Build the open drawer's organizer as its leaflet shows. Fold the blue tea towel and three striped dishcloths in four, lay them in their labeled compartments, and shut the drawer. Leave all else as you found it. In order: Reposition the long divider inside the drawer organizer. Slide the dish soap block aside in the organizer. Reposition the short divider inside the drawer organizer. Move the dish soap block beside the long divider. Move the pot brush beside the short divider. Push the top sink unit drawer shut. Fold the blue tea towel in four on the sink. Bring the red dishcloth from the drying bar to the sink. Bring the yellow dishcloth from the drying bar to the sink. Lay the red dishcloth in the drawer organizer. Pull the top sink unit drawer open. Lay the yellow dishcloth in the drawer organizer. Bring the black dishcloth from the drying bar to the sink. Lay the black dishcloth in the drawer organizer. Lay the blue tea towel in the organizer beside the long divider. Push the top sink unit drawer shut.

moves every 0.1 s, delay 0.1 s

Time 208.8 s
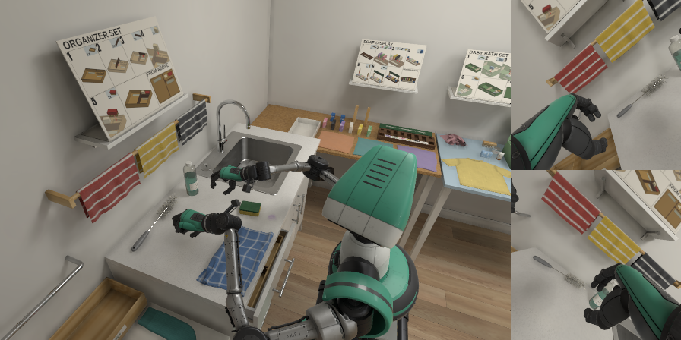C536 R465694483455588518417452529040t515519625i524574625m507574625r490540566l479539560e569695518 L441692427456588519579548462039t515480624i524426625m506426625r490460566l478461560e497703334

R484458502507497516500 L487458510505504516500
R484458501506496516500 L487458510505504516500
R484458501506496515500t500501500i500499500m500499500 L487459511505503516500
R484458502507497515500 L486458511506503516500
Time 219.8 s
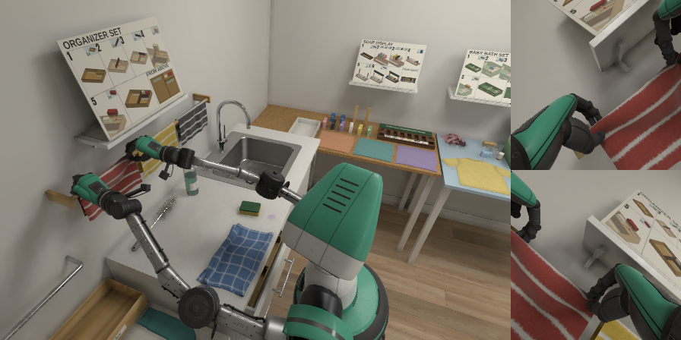C536 R386652475420554526446416507001t515533624i523548625m507550626r490541557l478541552e515680471 L366653430428559537548580465015t516467624i524436625m506438624r490457556l478458551e465682349

Rr500501499l500501499 L498502501
L496503501
Rr500502499
hold
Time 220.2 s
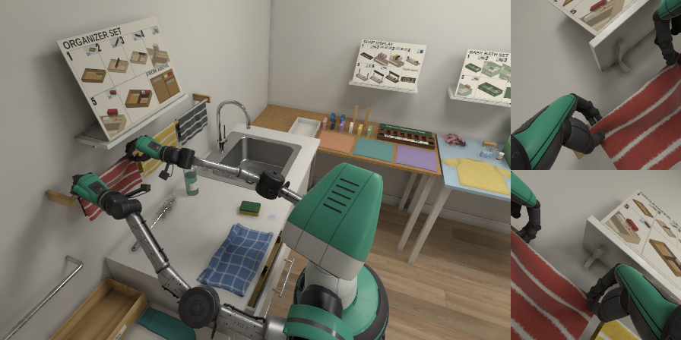C536 R386652475420554526446416507000t515534624i523548625m507550626r490542556l478542551e515680470 L366653430428559537548580465015t516467624i524436625m506438624r490457556l478458551e465682349

hold
hold
hold
hold
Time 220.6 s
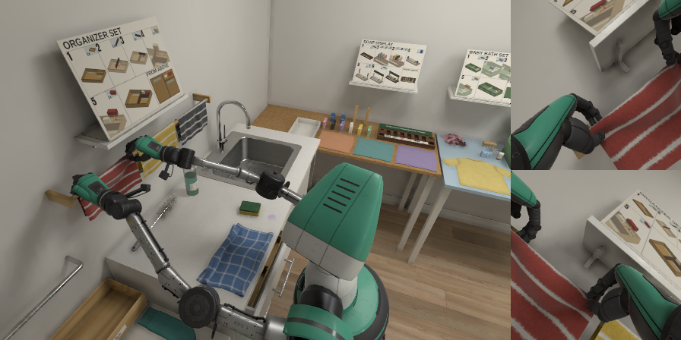C536 R386652475420554526446416507000t515534624i523548625m507550626r490543556l478542551e515680470 L366653430428559537548580465015t516467624i524436625m506438624r490457556l478458551e465681349

hold
L497502501
Rt501515495i498493497m498492496 Lt500488497i499507498m500503499
R497504502 L498501500
Rt501516495 L499501500i499508498
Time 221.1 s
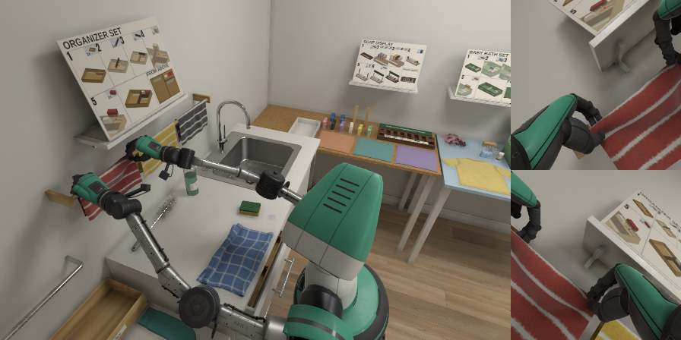C536 R386652475420554526446416507000t515534624i523548625m506550626r490543556l478542551e515680470 L366652430428559537548580465015t516467624i524436625m507438624r490457556l478458551e465681349

R497504502m500492496 L499501500t500487496m499504499
R498504502 L499500500
L500500500i499509498
R498503501 L500499500
